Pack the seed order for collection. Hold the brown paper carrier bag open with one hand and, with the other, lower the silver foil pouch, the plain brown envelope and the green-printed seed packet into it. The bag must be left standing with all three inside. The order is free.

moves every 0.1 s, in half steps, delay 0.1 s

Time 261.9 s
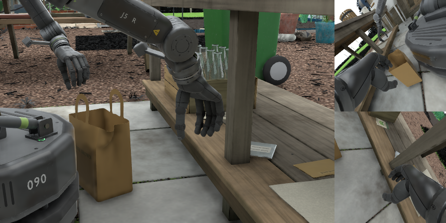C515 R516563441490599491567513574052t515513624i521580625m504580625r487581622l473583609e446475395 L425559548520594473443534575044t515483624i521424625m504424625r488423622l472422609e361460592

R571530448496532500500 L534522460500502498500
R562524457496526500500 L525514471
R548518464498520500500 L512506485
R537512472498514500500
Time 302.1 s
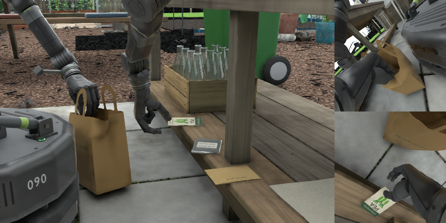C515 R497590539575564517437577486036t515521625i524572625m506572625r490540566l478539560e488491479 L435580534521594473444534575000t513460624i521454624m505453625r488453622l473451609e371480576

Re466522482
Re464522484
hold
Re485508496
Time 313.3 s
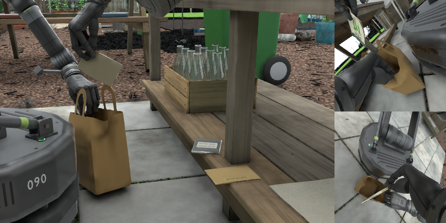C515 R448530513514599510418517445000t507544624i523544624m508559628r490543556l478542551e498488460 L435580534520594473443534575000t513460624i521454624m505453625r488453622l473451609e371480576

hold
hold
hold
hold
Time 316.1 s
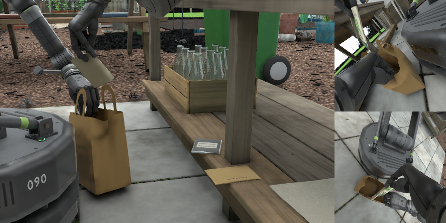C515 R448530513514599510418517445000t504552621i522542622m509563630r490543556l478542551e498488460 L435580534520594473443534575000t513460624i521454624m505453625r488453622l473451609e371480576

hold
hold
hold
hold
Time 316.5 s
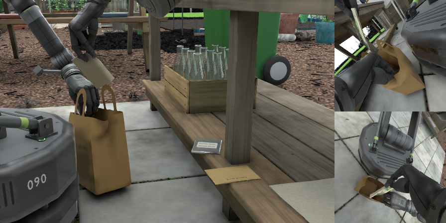C515 R448530513514599510418517445000t504552621i522542622m509563630r490543556l478542551e498488460 L435580534520594473443534575000t513460624i521454624m504453625r488453622l473451609e371480576

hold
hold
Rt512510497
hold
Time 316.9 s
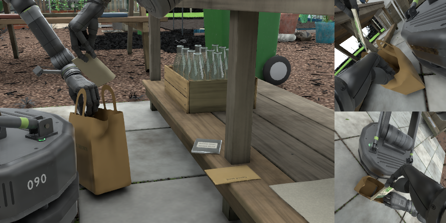C515 R448530513514599510418517445000t505551622i523543623m509563630r490543556l478542551e498488460 L435580534520594473443534575000t513460624i521454624m505453625r488453622l473451609e371480576

hold
hold
hold
hold
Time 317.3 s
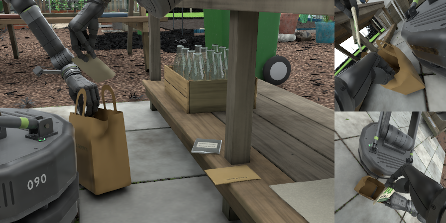C515 R448530513514599510418517445000t505550622i523543623m509563630r490543556l478542551e498488460 L435580534520594473443534575000t513460624i521454624m505453625r488453622l473451609e371480576

hold
hold
hold
hold
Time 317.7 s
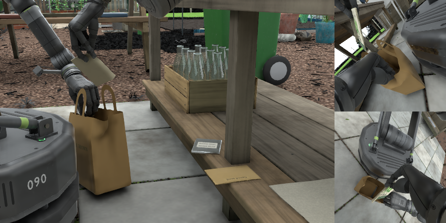C515 R448530513514599510418517445000t505550622i523543623m509563630r490543556l478542551e498488460 L435580534520594473443534575000t513460624i521454624m504453625r488453622l473451609e371480576

hold
hold
hold
hold
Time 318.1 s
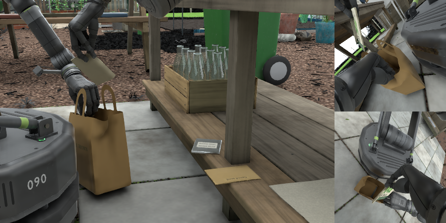C515 R448530513514599510418517445000t505550622i522543623m509563630r490543556l478542551e498488460 L435580534520594473443534575000t513460624i521454624m505453625r488453622l473451609e371480576

hold
hold
hold
hold
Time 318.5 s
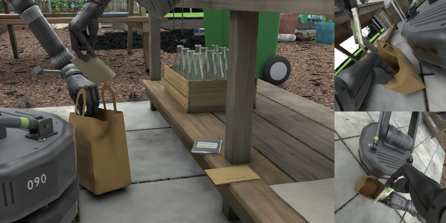C515 R448530513514599510418517445000t505550622i522542623m509563630r490543556l478542551e498488460 L435580534520594473443534575000t513460624i521454624m505453625r488453622l473451609e371480576

hold
hold
hold
hold
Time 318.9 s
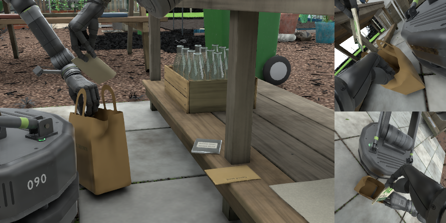C515 R448530513514599510418517445000t504550622i522542623m509563630r490543556l478542551e498488460 L435580534520594473443534575000t513460624i521454624m505453625r488453622l473451609e371480576

hold
hold
hold
hold
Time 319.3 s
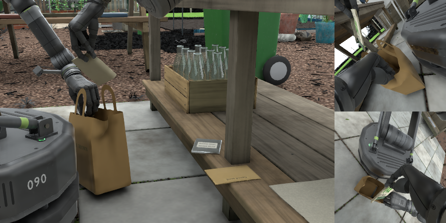C515 R448530513514599510418517445000t505550622i523543623m509563630r490543556l478542551e498488460 L435580534520594473443534575000t513460624i521454624m504453625r488453622l473451609e371480576

hold
hold
hold
hold
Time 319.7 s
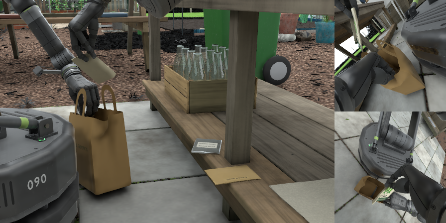C515 R448530513514599510418517445000t505550622i523543623m509562630r490543556l478542551e498488460 L435580534520594473443534575000t513460624i521454624m504453625r488453622l473451609e371480576

hold
R496500502500512500500t511511497i499498499
R493500507500526500500t511509498i499499500m496482492
R491498509500534500500t511507499i499500500m497483493
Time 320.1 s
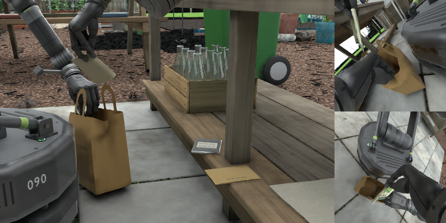C515 R447530513515599509415517450000t505550622i523543623m509562630r490543556l478542551e497488460 L435580534520594473443534575000t513460624i521454624m504453625r488453622l473451609e371480576

R489498509500536500500t511506499i500501500
R491498509500536500500t511506499m498484493
R491498507500536500500t511505500r500500501l501500501
R491498507500534500500t511505500i501501501m497485494
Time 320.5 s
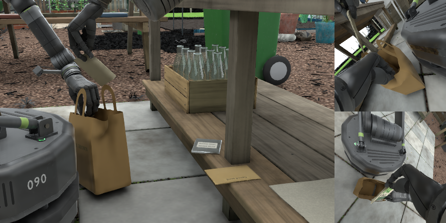C515 R446530515516599505406517472000t504549622i522543623m508561630r490543556l478542551e496489457 L435580534520594473444534575000t513460624i521454624m505453625r488453622l473451609e371480576

R493500507500530498500r500499502l501499502
R494498505502518500500t510507499
hold
Rr500500501
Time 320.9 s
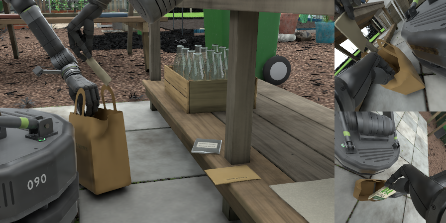C515 R445530516517599502402517488000t506545624i523545624m507560630r490542558l479541553e494490455 L435580534520594473443534575000t513460624i521454624m505453625r488453622l473451609e371480576

Rl500500501
Rm499488494
hold
hold
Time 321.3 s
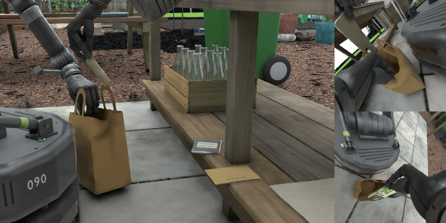C515 R445530516517599503402517488000t506545624i523545624m507560630r490542559l478541554e494490454 L435580534520594473443534575000t513460624i521454624m504453625r488453622l473451609e371480576

Ri499500500
hold
hold
hold
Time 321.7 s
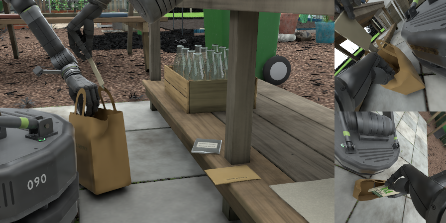C515 R445530516517599503402517488000t507545624i523547625m507560629r490542559l478541554e494490454 L435580534520594473444534575000t513460624i521454624m504453625r488453622l473451609e371480576

hold
hold
hold
hold
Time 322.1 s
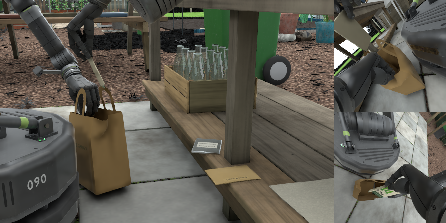C515 R445530516517599503402517488000t507544625i523547625m507559629r490542559l478541554e494490454 L435580534520594473444534575000t513460624i521454624m505453625r488453622l473451609e371480576

hold
Rr500500501
hold
hold
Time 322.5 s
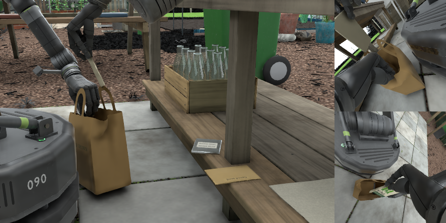C515 R445530516517599502402517488000t507544624i523547625m507559629r490542559l478541554e494490454 L435580534520594473444534575000t513460624i521454624m505453625r488453622l473451609e371480576

hold
hold
hold
hold
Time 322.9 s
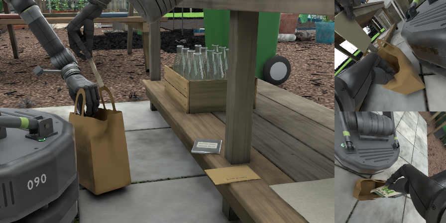C515 R445530516517599502402517488000t507544625i523547625m507559629r490542560l478541554e494490454 L435580534520594473443534575000t513460624i521454624m505453625r488453622l473451609e371480576

hold
hold
hold
hold
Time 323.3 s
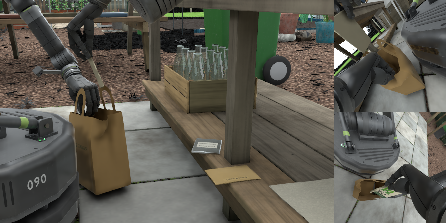C515 R445530516517599503402517488000t507544625i523547625m507559629r490542560l478541554e494490454 L435580534520594473443534575000t513460624i521454624m504453625r488453622l473451609e371480576

hold
hold
hold
hold
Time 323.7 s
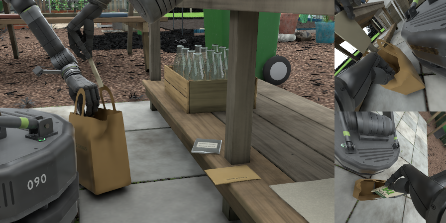C515 R445530516517599503402517488000t508544625i523547625m507559629r490542560l478541554e494490454 L435580534520594473443534575000t513460624i521454624m504453625r488453622l473451609e371480576

hold
hold
hold
hold
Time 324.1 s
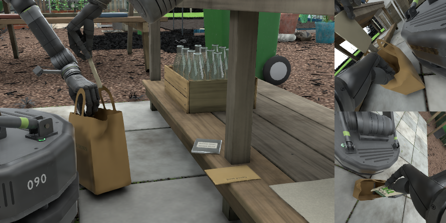C515 R445530516517599503402517488000t508545624i523547625m507559629r490542560l478541554e494490454 L435580534520594473443534575000t513460624i521454624m505453625r488453622l473451609e371480576

hold
hold
hold
hold
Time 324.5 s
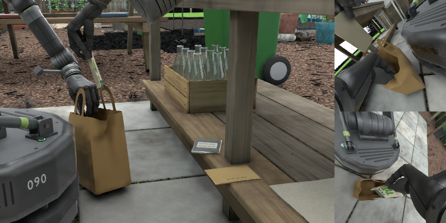C515 R445530516517599503402517488000t508545624i523547625m507558628r490542560l478541554e494490454 L435580534520594473444534575000t513460624i521454624m505453625r488453622l473451609e371480576

hold
hold
hold
hold
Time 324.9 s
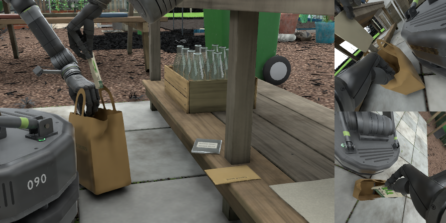C515 R445530516517599503402517488000t508542625i523546624m507557628r490542560l478541554e494490454 L435580534520594473444534575000t513460624i521454624m505453625r488453622l473451609e371480576

hold
hold
hold
hold
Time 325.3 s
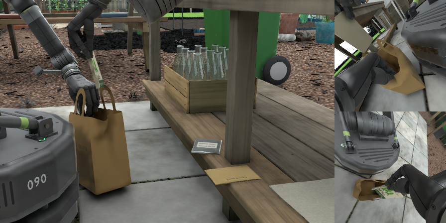C515 R445530516517599503402517488000t508543625i523547625m507557628r490542560l478541554e494490454 L435580534520594473444534575000t513460624i521454624m505453625r488453622l473451609e371480576

hold
hold
hold
hold
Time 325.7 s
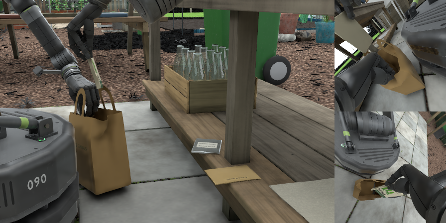C515 R445530516517599503402517488000t508543625i523547625m507559629r490542560l478541554e494490454 L435580534520594473444534575000t513460624i521454624m505453625r488453622l473451609e371480576

hold
hold
hold
hold
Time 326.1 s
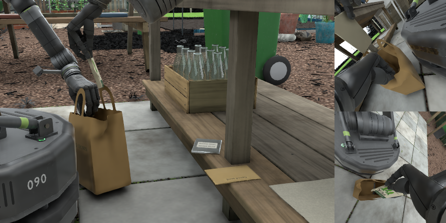C515 R445530516517599503402517488000t508543625i523547625m507559629r490542560l478541554e494490454 L435580534520594473444534575000t513460624i521454624m505453625r488453622l473451609e371480576

hold
hold
hold
hold
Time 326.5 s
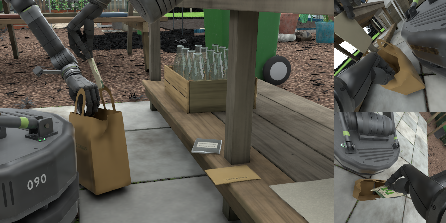C515 R445530516517599503402517488000t508543625i523547625m507559629r490542560l478541554e494490454 L435580534520594473444534575000t513460624i521454624m505453625r488453622l473451609e371480576

hold
hold
hold
hold
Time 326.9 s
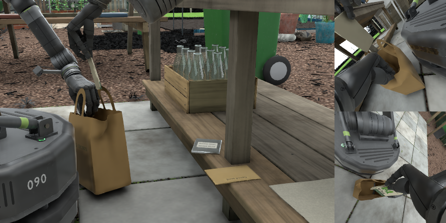C515 R445530516517599503402517488000t508543625i523547625m507559629r490542560l478541554e494490454 L435580534520594473444534575000t513460624i521454624m505453625r488453622l473451609e371480576

hold
hold
hold
hold
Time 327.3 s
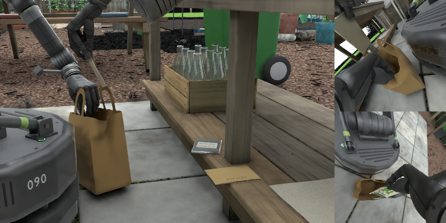C515 R445530516517599502402517488000t509542625i524548625m507557628r490542560l478541554e494490454 L435580534520594473444534575000t513460624i521454624m505453625r488453622l473451609e371480576

hold
hold
hold
hold
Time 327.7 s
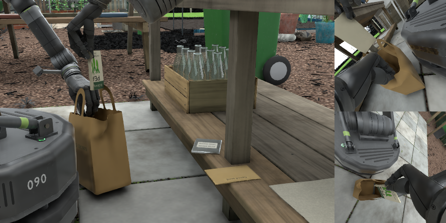C515 R445530516517599503402517488000t511539626i524548625m506554626r490542560l478541554e494490454 L435580534520594473444534575000t513460624i521454624m504453625r488453622l473451609e371480576

hold
hold
hold
hold
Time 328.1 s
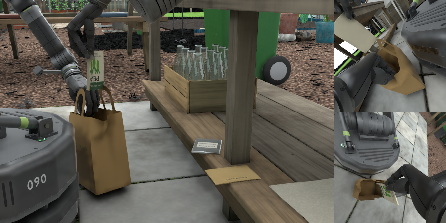C515 R445530516517599503402517488000t511539626i524549625m506554626r490542560l478541554e494490454 L435580534520594473444534575000t513460624i521454624m505453625r488453622l473451609e371480576

hold
hold
hold
hold
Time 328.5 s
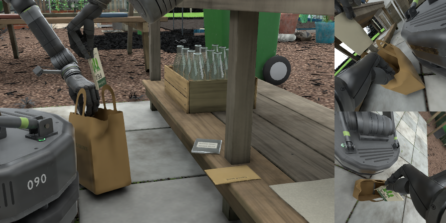C515 R445530516517599503402517488000t511540626i524549625m506555627r490542560l478541554e494490454 L435580534520594473443534575000t513460624i521454624m505453625r488453622l473451609e371480576

hold
hold
hold
hold
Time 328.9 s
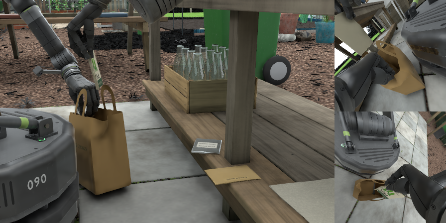C515 R445530516517599503402517488000t511540626i524549625m506555627r490542560l478541554e494490454 L435580534520594473443534575000t513460624i521454624m504453625r488453622l473451609e371480576

hold
hold
hold
hold
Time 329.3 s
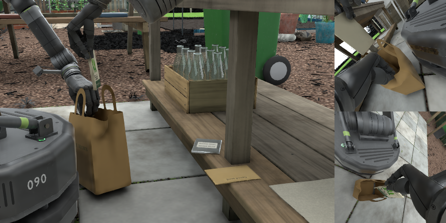C515 R445530516517599503402517488000t511540626i524549625m506555627r490542560l478541554e494490454 L435580534520594473444534575000t513460624i521454624m504453625r488453622l473451609e371480576

hold
hold
hold
hold
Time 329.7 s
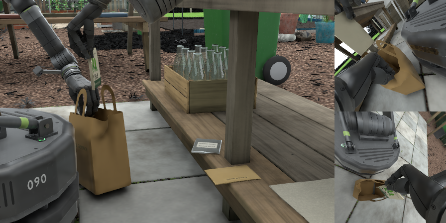C515 R445530516517599503402517488000t510541626i524549625m506555627r490542560l478541554e494490454 L435580534520594473443534575000t513460624i521454624m504453625r488453622l473451609e371480576

hold
hold
R501500494498490500500
R505502487498478502500
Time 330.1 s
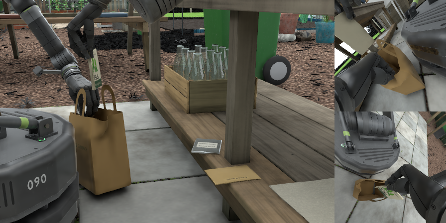C515 R445530516517599503402517488000t510541626i524549625m506555627r490542560l478541554e494490454 L435580534520594473444534575000t513460624i521454624m504453625r488453622l473451609e371480576

R506504483498468504500
R508504481498464504500
R508506481498462504500
R508510481498462504500
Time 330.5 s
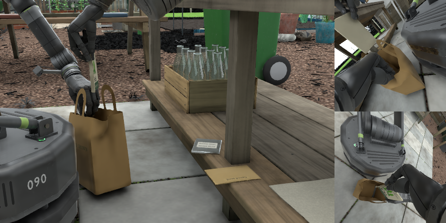C515 R446531513513599505407514467000t511541626i524549625m506555627r490542560l478541554e496489455 L435580534520594473444534575000t513460624i521454624m504453625r488453622l473451609e371480576

R506530483498464504500
R505550487498468504500
R501566492498476502500
R500570496498486502500
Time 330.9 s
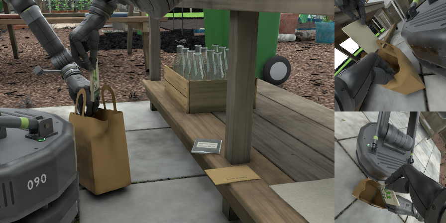C515 R447539510509599506417511445000t516540626i525552626m506552625r490542560l478541554e497488456 L435580534520594473443534575000t513460624i521454624m504453625r488453622l473451609e371480576

R498570496
R500564498500498500500
R500552500t498513496m500498500
R500538500
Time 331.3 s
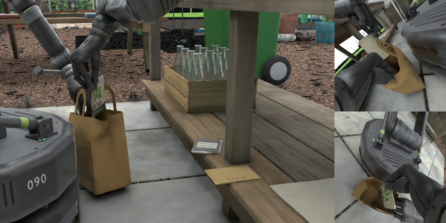C515 R447553509508599506419510442000t518540626i525553626m506549624r490542560l478541554e494490457 L435580534520594473444534575000t513460624i521454624m504453625r488453622l473451609e371480576

R498520500
hold
hold
R500498498
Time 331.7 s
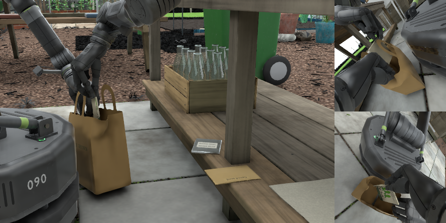C515 R447557510508599506419510442000t514539626i524550626m506552626r490542560l478541554e493491457 L435580534521594473444534575000t513460624i521454624m504453625r488453622l473451609e371480576

hold
hold
hold
hold
